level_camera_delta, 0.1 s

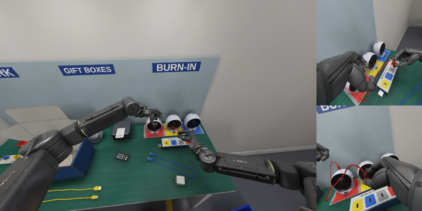R 123 518 372, -72 49 50, 49 -16 86, 2, tips 13 31 104, 20 45 105, 4 45 105, -9 36 47, -18 35 43. L 3 447 399, 40 88 -24, -49 -2 -87, 15, tips 14 -20 91, 14 -59 91, 5 -37 62, -8 -34 55, -18 -33 50. Base. Camera 1460, 0 63 78, 100 0 0

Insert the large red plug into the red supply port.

R517502504508517514498t502515494i498492497m500492496r500500500l500500500 L496512507495500492501t501501500i499500500m500500499l500500500 B500500500
